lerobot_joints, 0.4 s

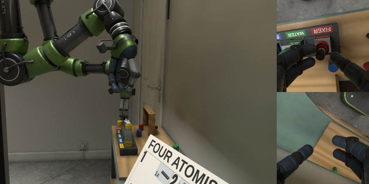R joints 11 -4 132 -27 -96 -147, 421 -340 1139, 0 0 -100, -57 82 0, 28, tips 0 -23 145, 12 22 146, -12 22 147. L joints -26 7 86 -35 -99 -84, 474 85 939, -4 -7 -100, 26 96 -8, 20, tips 0 19 146, 12 -18 147, -12 -19 146. Torso joints 815. Base. Camera 346 -1087 1251, 16 97 -16, 99 -15 3
{"right_j1.pos": 11.3, "right_j2.pos": -4.0, "right_j3.pos": 132.2, "right_j4.pos": -26.7, "right_j5.pos": -96.3, "right_j6.pos": -146.7, "right_grip.pos": 22, "right_thumb_x.pos": 0.0, "right_thumb_y.pos": -23.3, "right_thumb_z.pos": 145.0, "right_index_x.pos": 11.5, "right_index_y.pos": 22.1, "right_index_z.pos": 146.4, "right_middle_x.pos": -11.5, "right_middle_y.pos": 22.3, "right_middle_z.pos": 146.8, "left_j1.pos": -26.0, "left_j2.pos": 6.9, "left_j3.pos": 85.8, "left_j4.pos": -35.0, "left_j5.pos": -99.3, "left_j6.pos": -83.6, "left_grip.pos": 16, "left_thumb_x.pos": 0.0, "left_thumb_y.pos": 19.1, "left_thumb_z.pos": 145.7, "left_index_x.pos": 11.5, "left_index_y.pos": -18.4, "left_index_z.pos": 146.7, "left_middle_x.pos": -11.5, "left_middle_y.pos": -18.5, "left_middle_z.pos": 146.5, "t1.pos": 815.3, "forward.pos": 0.0, "left.pos": 0.0, "turn_left.pos": 0.0}

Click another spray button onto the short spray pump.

{"right_j1.pos": 11.3, "right_j2.pos": -4.0, "right_j3.pos": 132.2, "right_j4.pos": -26.8, "right_j5.pos": -96.3, "right_j6.pos": -146.7, "right_grip.pos": 22, "right_thumb_x.pos": 0.0, "right_thumb_y.pos": -22.9, "right_thumb_z.pos": 145.0, "right_index_x.pos": 11.5, "right_index_y.pos": 22.0, "right_index_z.pos": 146.4, "right_middle_x.pos": -11.5, "right_middle_y.pos": 21.8, "right_middle_z.pos": 146.8, "left_j1.pos": -23.3, "left_j2.pos": 5.9, "left_j3.pos": 91.8, "left_j4.pos": -35.8, "left_j5.pos": -102.6, "left_j6.pos": -87.6, "left_grip.pos": 16, "left_thumb_x.pos": 0.0, "left_thumb_y.pos": 19.6, "left_thumb_z.pos": 145.7, "left_index_x.pos": 11.5, "left_index_y.pos": -18.6, "left_index_z.pos": 146.5, "left_middle_x.pos": -11.5, "left_middle_y.pos": -18.1, "left_middle_z.pos": 146.3, "t1.pos": 815.3, "forward.pos": -0.1, "left.pos": 0.0, "turn_left.pos": 0.0}
